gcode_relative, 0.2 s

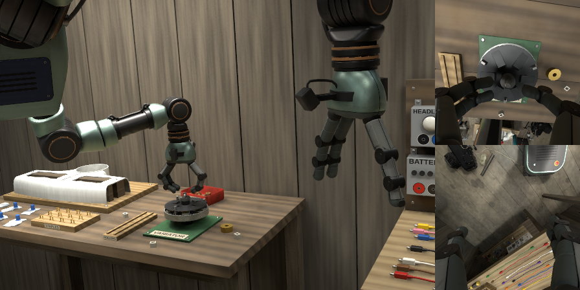R 447 -431 1121, 0 0 -100, 0 100 0, 126, tips 0 -75 146, 12 74 147, -12 74 147. L 463 362 899, 1 -1 -100, 67 -75 1, 40, tips 0 29 130, 12 -28 131, -12 -27 130. Base. Camera 28 -981 1323, 37 91 -21, 92 -39 -7

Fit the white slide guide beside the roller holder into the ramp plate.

T2 G91 G1 X0.7 Y0.3 Z8.9 A0.5 B0.5 C0.3 S40.8
T2 M100 (thumb) 0.0 0.1 -1.1
